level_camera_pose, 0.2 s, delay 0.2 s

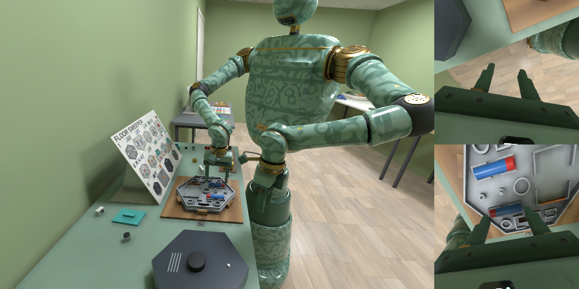R 26 447 706, 0 100 0, -100 0 6, 69. L 168 389 490, 0 100 0, 60 0 80, 47. Base. Camera 512, 2 38 92, 100 -6 0
R506612427500600500400500506069 L542597373500600500560500580047 B500500500

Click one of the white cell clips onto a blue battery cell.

R500604447499600498420500559069
